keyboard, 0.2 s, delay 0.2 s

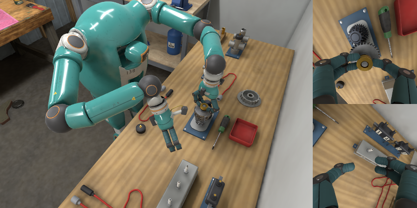R 69 646 402, 38 87 -32, 3 -35 -93, 42, tips 0 -30 129, 12 29 131, -12 29 131. L 211 695 613, 0 100 0, 58 0 -82, 25, tips 0 23 129, 12 -18 130, -12 -21 130. Base. Camera 818, 0 74 67, 100 0 0

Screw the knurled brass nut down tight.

L> s1 e24 x15
